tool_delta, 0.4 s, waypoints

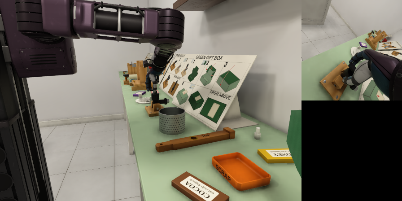R -1 180 874, 0 100 0, -41 0 91, 42, tips 13 12 105, 20 67 105, 6 66 105, -8 34 53, -18 33 48. Base. Camera 296, -1 26 97, 100 4 0

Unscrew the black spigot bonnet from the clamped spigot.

R481457498500500513498t500500500i500498500m500498500r500500502l500500501 B500500500
